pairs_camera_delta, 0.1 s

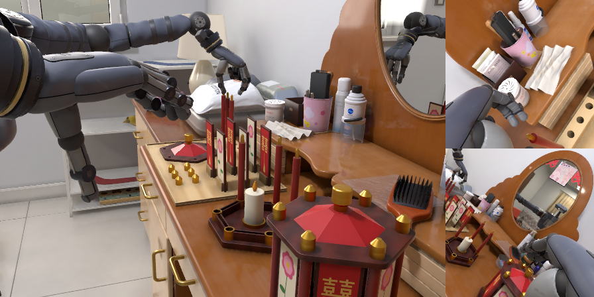R -95 -2 436, 30 69 66, 53 -69 49, 96, tips 15 -12 123, 21 106 124, 4 106 125, -13 107 122, -28 104 102. L 29 -181 1341, -1 95 32, -100 -3 6, 35, tips 15 -22 124, 24 -72 125, 6 -72 125, -10 -40 66, -21 -39 59. Base. Camera 462, 1 -95 -32

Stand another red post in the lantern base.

R: position x=+0 y=+0 z=+0 thumb thumb_x=+0 thumb_y=+0 thumb_z=+0 | L: position x=-1 y=+11 z=+3 rotation rx=+0.1 ry=+0.0 rz=+0.0 grip=-4 thumb thumb_x=+0 thumb_y=-3 thumb_z=+0 index index_x=+0 index_y=+4 index_z=+0 middle middle_x=+0 middle_y=+3 middle_z=+0 ring ring_x=+0 ring_y=+0 ring_z=+0 little little_x=-1 little_y=+0 little_z=-1 | base forward=+0 left=+0 turn_left=+0.0
